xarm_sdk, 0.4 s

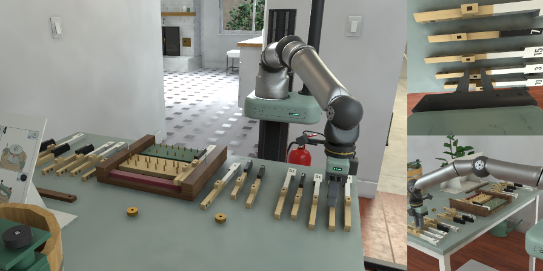R 705 276 31, 0 0 -100, -100 0 0, 25. Base. Camera 1496 234 464, -88 -34 -34, -36 93 0
arm.set_servo_cartesian([705.5, 275.7, 30.5, -180.0, 0.2, -89.9])
arm.set_gripper_position(194)
base.move(0.0, 0.0, 0.0)

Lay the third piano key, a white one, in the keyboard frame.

arm.set_servo_cartesian([704.9, 274.4, 62.6, -180.0, 0.2, -89.9])
arm.set_gripper_position(101)
base.move(0.0, -0.1, 0.0)
